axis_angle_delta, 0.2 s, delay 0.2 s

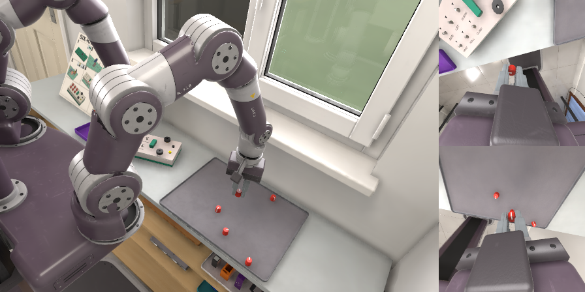R 403 -305 884, 0 1 -100, 42 -91 0, 16. L 311 54 887, 0 1 -100, -45 -89 -1, 16. Base. Camera -137 -542 1507, 66 41 -63, 60 -79 13

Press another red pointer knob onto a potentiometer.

right position: 0.0 0.5 0.2; rotation: -1.00 -0.02 0.07 0.4; gripper: 0.0
left position: 0.0 0.5 -0.1; rotation: -1.00 0.00 0.09 0.4; gripper: 0.0
base: 0.0 9.6 0.0
